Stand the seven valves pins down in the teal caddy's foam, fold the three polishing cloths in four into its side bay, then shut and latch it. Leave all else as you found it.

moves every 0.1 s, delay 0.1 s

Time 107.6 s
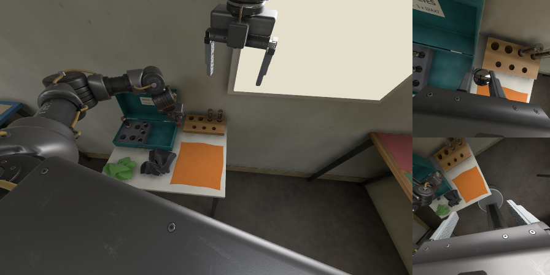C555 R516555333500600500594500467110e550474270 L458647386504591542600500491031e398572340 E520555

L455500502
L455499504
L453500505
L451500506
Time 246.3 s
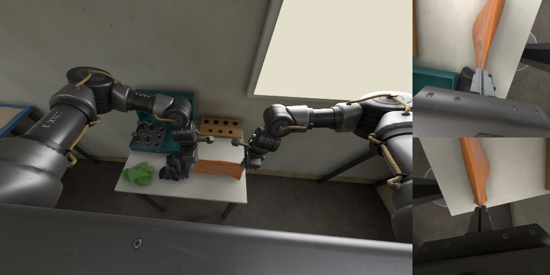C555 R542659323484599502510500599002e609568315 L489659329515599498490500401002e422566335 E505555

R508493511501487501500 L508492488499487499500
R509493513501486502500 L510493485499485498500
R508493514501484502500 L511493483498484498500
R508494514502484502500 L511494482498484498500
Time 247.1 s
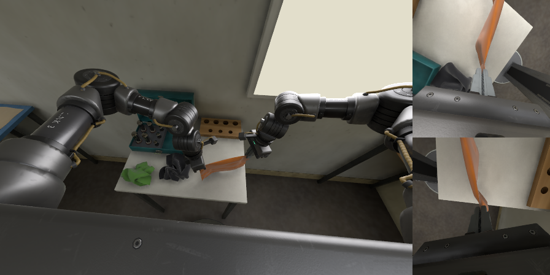C555 R547654332481598498473496596002e613562314 L496654318520598502528496404002e427567335 E505555

R502500510502486501500 L513500487498486498500
R501500509502486502500 L514500487498486498500
R501500508502486502500 L514500487498486499500
R501500507503487502500 L516500487497487499500
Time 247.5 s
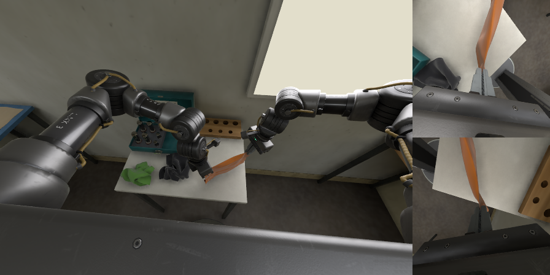C555 R548653337479598497454493589002e612560314 L501653312521598503546493411002e434569335 E505555

R501501507503487501500 L517500487497487499500
R501501507503487501500 L516501488498487498500
R500500507502487501500 L515501489498487498500
R500500507502489501500 L513501491498489499500
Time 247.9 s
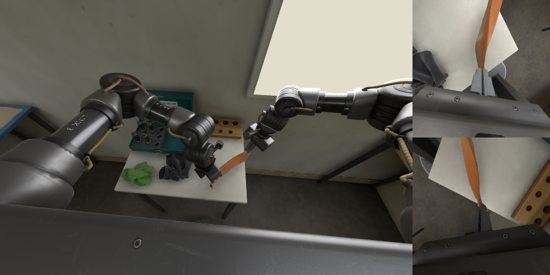C555 R548653340478597496440489579002e611560315 L507654308522597504560490421002e441571335 E505555

R500500507502490501500 L511500492498490499500
R501501507501492501500 L508501494499492499500
R501501507501494501500 L505501496499494499500
R499502507501497500500e494495504 L501502499499496500500
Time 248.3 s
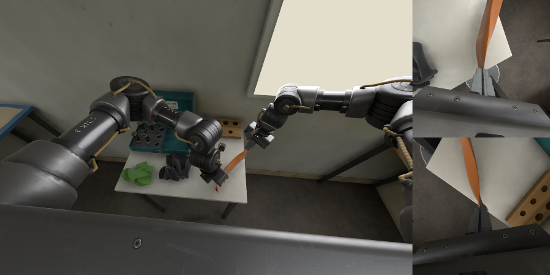C555 R548654342477597495429487570002e610559315 L512654304523597505571487430002e447572334 E505555

R498502507501498499500e492498505 L499502501499498501500
R495503507e490499505 L496503503
R493504507501499499500e488503506 L494504505500499501500
R492505507501499499500 L492506506
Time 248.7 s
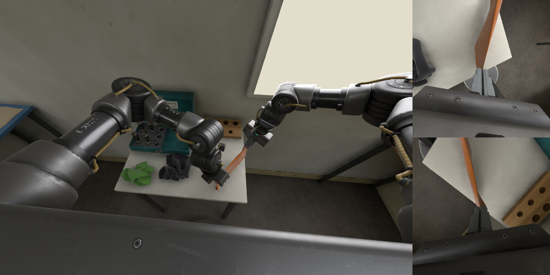C555 R548654345478597495427487567002e608558317 L512655305522597504573486433002e447573334 E505555

R491506507501499499500 L492506507499499501500
R490506508501499499500 L491506507499499501500
R489507507 L491506507
R489507507500499499500 L491507507500499501500
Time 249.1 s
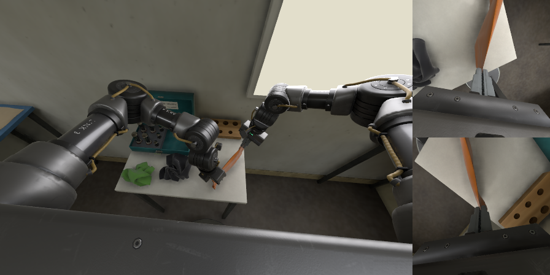C555 R544658348479598496426487566002e603561319 L509658307521598504574487434002e443575334 E505555

R490507507 L492507507
R491507507501499499500 L493508507499499501500
R492508507 L493509506
R492509507501499499500 L493509506499499501500
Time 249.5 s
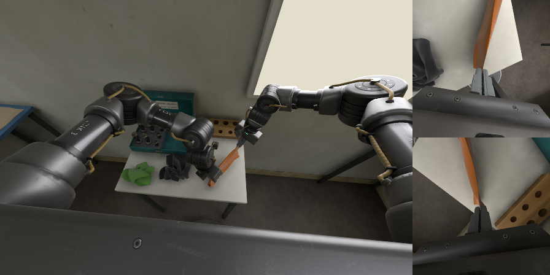C555 R540660351480598496425488565002e597563321 L506661310520598504575487435002e439576333 E505555

R492510507501499499500 L494510506500499501500
R491511507501499499500 L493510506499498501500
R492511507501499499500 L493511506
R492511507501499499500 L493511506499499501500e495503500
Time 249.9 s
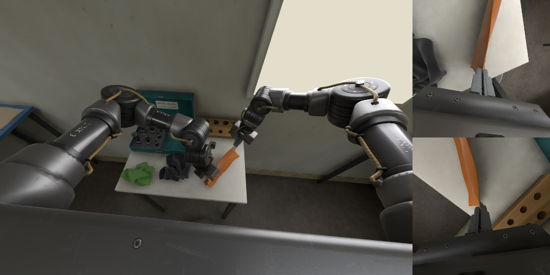C555 R537664354481598497424488564002e592565322 L503665312519598503576488436002e436579333 E505555

R492511507501499498500 L493512506
R492512507501499498500 L494511506499499502500
R492512507502499498500 L493512506
R491512507 L493512506499499502500
